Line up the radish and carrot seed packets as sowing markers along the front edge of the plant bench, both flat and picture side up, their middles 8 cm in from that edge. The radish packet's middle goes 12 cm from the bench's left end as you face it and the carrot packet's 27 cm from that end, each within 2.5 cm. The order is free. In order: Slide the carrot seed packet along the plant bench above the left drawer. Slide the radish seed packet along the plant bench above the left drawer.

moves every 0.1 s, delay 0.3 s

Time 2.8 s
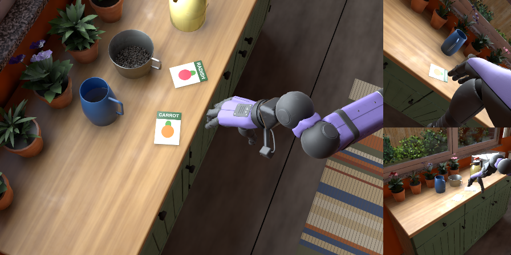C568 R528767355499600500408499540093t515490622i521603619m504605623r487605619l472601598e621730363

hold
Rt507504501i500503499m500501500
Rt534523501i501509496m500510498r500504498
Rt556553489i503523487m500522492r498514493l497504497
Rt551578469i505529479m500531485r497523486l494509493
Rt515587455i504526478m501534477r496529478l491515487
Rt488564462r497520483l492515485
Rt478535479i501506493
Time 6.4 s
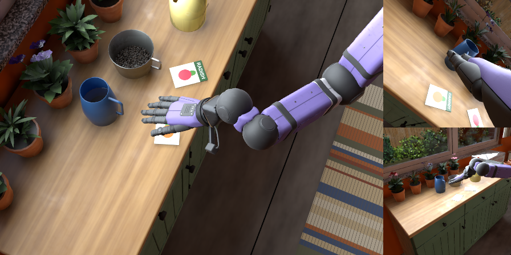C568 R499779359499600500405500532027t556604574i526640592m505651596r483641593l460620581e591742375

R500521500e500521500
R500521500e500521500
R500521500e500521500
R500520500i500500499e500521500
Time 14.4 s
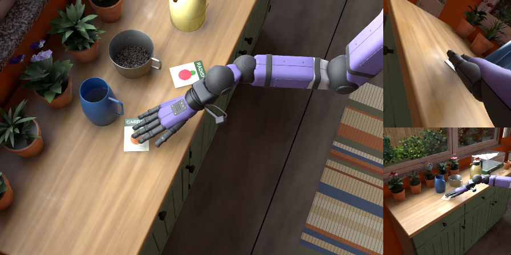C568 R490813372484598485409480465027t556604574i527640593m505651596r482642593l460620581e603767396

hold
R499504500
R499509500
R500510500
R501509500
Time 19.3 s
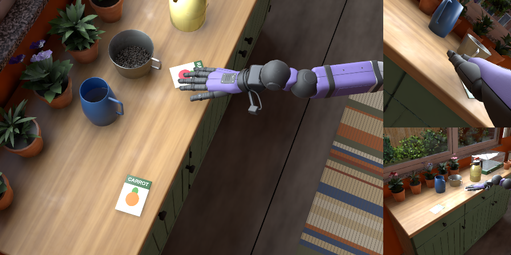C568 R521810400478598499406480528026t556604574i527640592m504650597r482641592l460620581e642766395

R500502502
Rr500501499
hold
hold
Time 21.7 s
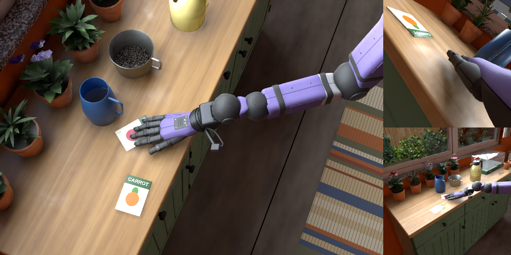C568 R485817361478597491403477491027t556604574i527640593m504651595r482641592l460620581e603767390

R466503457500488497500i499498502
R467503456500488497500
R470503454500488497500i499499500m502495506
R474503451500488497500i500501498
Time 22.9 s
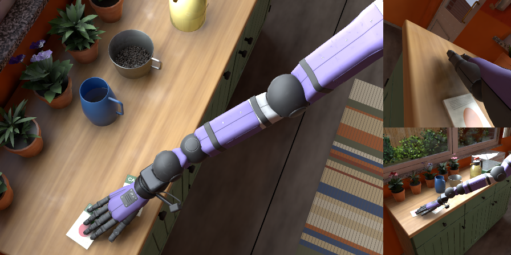C568 R463816306484597483416477450026t556604574i526640592m505648599r483639595l460620581e561743368

R513504493500497498500m502498502r500501499
R507503498501498498500
Rr500501500
Rr500501499
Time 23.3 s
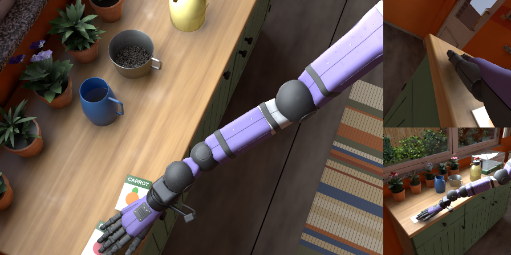C568 R471816300486597481420477444026t556604574i526640592m505649597r482641593l460620581e567747367

Rr500499501
R502497500m501497504r500500499
R502490500r500499501
R502485500
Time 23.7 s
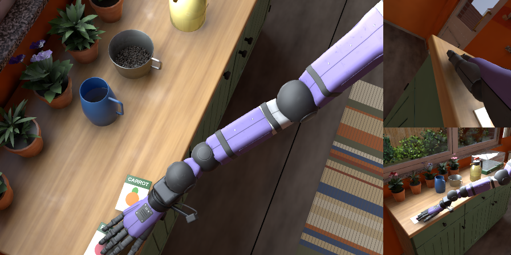C568 R472816300486597482420478444026t556604574i526640592m505650596r482642592l460620581e567747367

R501482500m499501499
R507478501m499502497
R516472502m499502497
R525469502r500500499
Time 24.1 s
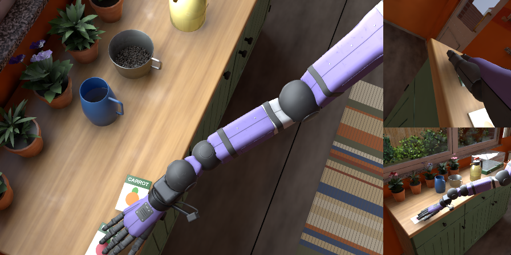C568 R472811300487598482420479443025t556604574i526640592m506647600r482641593l460620581e569749368

R532468502m499501499
R536470502
R538472503
R539475503r500500501
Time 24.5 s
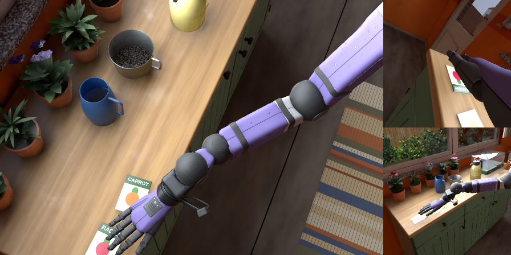C568 R482798301487598482420479443026t556604574i526640592m505650597r482641593l460620581e579756372

R540476503
R536481503500500499500
R527485502
R516492501r500500499
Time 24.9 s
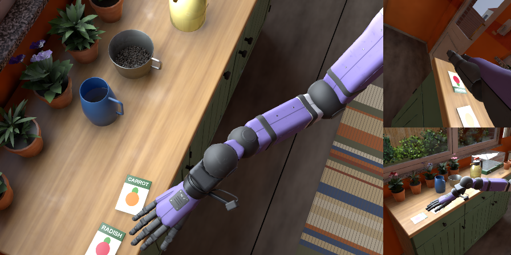C568 R498787302487598482420479443026t556604574i526640592m504650597r482641593l460620581e591762376

R506496500
hold
hold
Rr500500501
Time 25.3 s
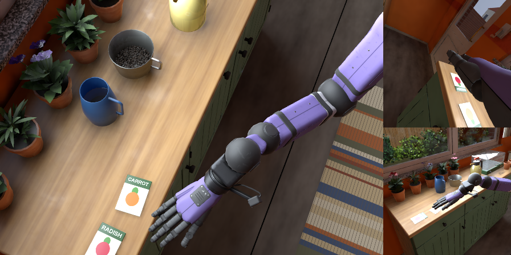C568 R506783303487598482420479443026t556604574i526640592m504650597r482641593l460620581e596764378

hold
Rr500501500
hold
hold
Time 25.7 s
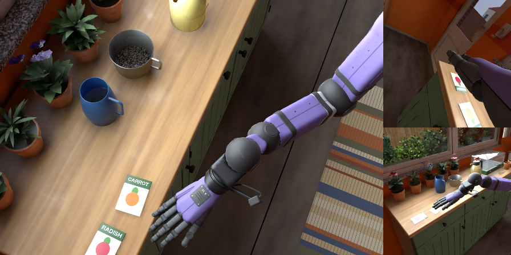C568 R506783303487598482420479443026t556604574i526640592m504650597r482641593l460620581e595764378

hold
Rr500500499
hold
hold
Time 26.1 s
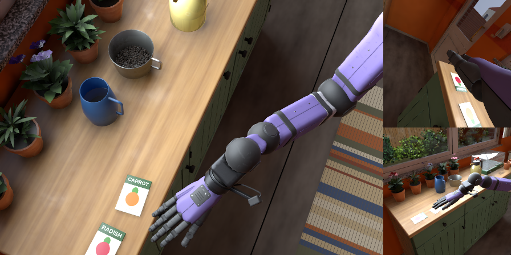C568 R506783303487598482420479443026t556604574i526640592m504650597r482642592l460620581e595764378

hold
hold
hold
hold
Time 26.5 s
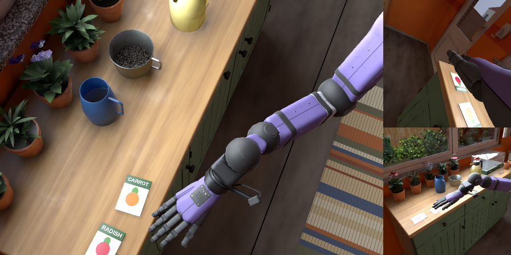C568 R506783303487598482420479443026t556604574i526640592m504650597r482642592l460620581e595764378

done
